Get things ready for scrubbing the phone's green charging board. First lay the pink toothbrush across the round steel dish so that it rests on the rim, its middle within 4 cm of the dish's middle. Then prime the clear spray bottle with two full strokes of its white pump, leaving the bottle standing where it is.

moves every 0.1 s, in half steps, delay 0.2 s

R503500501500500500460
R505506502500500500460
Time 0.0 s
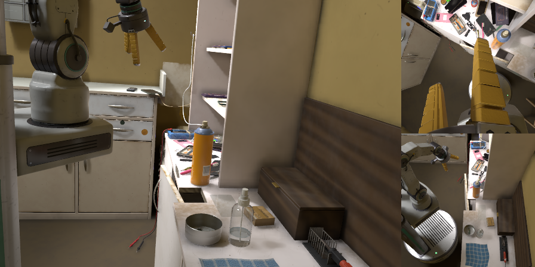C513 R454509536521590539580508440101e414426460

R510514505502502499460
R521532509504504499460
R534552517505506496460
R547570523503506497465
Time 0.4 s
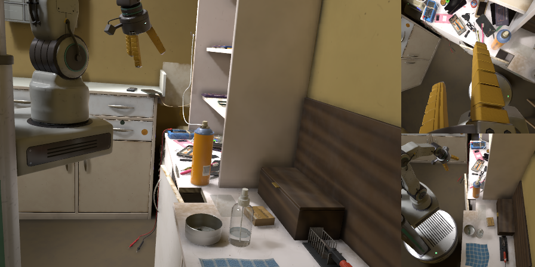C513 R455512537522589540579508439089e414426461

R557586525503508497500
R560594529503508497500
R563598530503508497500
R565598529505508496500
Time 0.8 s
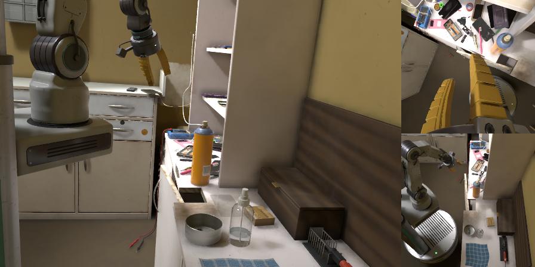C513 R465528543526588541576508435056e423427476

R564598527503508497500
R564598527499506498500
R565598529494504502500
R562598528489506506500
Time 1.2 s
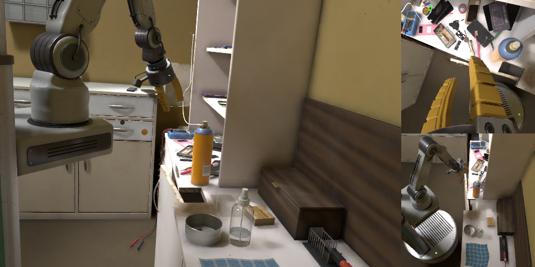C513 R478550549530587540572507431051e440437498

R559598527483504513500
R553590522480504514500
R543576518480502516500
R530556510485502512500
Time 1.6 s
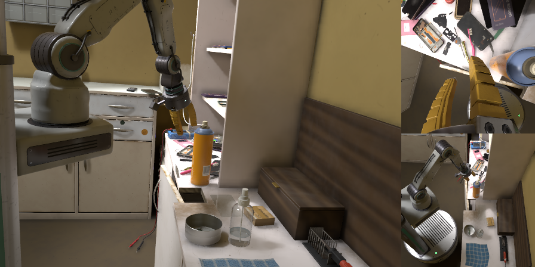C513 R491572556525592530569505428051e456454513

R517536504492502507500
R506518500
R502506499
hold
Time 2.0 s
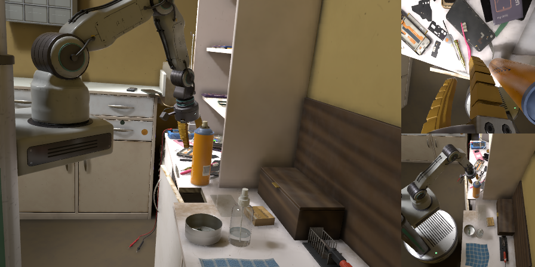C513 R497583558518596520568503427051e463467519

hold
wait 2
R500502500498500501476
R499510498495500504500
R496522495490500508500
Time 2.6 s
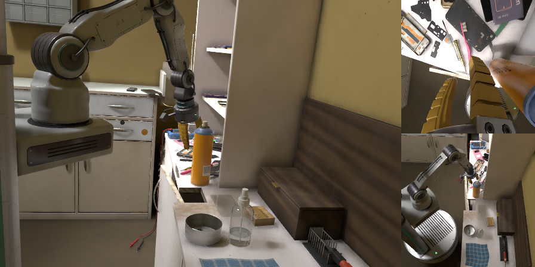C513 R497584558518596520568503427051e464468519

R495540491482500515500
R496560489476500522500
R498572488479502519500
R499574487485502512500
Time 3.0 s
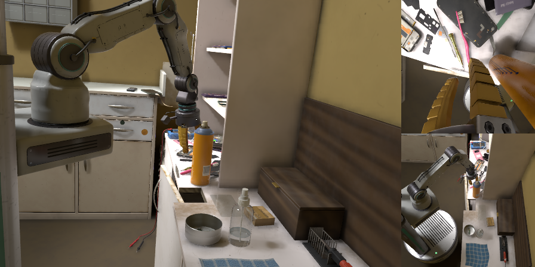C513 R496590557509599510568501427040e466473522

R503562490492502507500
R503548492497502503500
R502538495
R503530497
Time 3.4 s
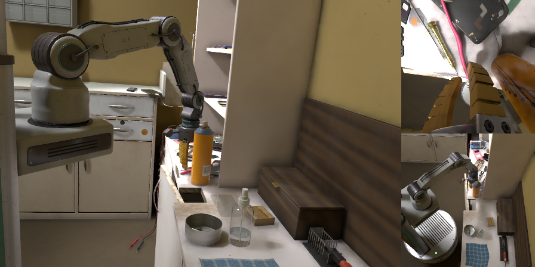C513 R496605555500600500567500425029e470489525

R502524499
R502518499
R499510498
R499506498
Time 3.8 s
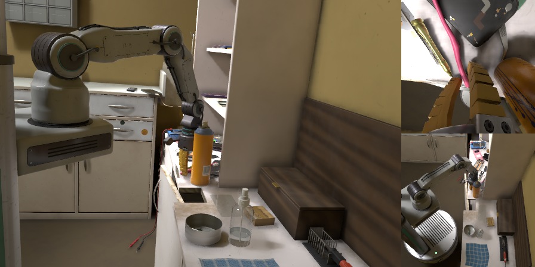C513 R496612554500600500566500425029e472495526

hold
hold
R499506498498500501490
R499506498498500501490
R499506498500500500490
